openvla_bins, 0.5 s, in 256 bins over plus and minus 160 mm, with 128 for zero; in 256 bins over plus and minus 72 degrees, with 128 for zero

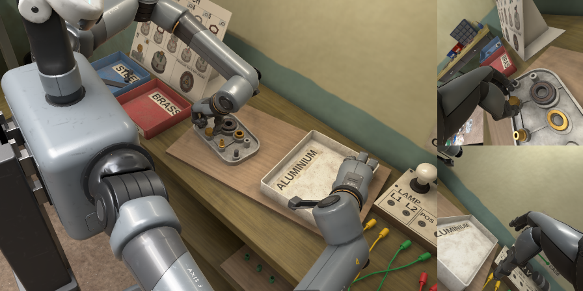R 293 87 1000, 29 29 91, 38 -91 17, 96, tips 17 -13 122, 29 106 123, 6 107 125, -18 107 121. L -28 -55 1319, -2 69 72, 71 52 -48, 34, tips 16 -21 124, 26 -72 125, 6 -72 124, -13 -40 67. Camera 969, 2 -70 -72

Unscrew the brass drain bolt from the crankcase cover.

128 128 128 128 128 128 255 128 128 128 128 128 128 128 128 128 128 128 128 128 128 128 126 197 200 91 128 128 128 128 128 128 128 128 128 128 128 128
